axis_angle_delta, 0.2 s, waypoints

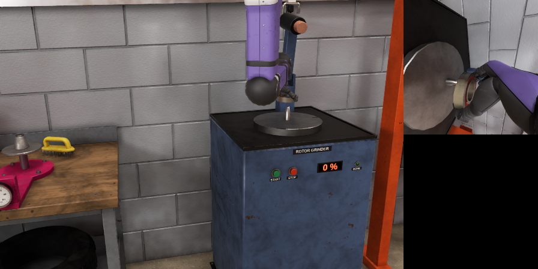R -96 -488 1018, -55 -41 -73, 60 -80 0, 81, tips 16 -3 122, 21 95 122, 5 91 123, -12 89 119, -28 89 104. Base. Camera -7 1119 1338, 16 -94 -29, -99 -16 -3

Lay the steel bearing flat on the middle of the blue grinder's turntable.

position: 0.0 -0.3 0.2; gripper: 6.6; thumb: -0.1 4.0 -0.4; index: -0.2 -2.7 0.2; middle: 0.1 -1.3 -0.1; ring: 0.0 0.1 0.0; little: 0.0 0.0 0.0
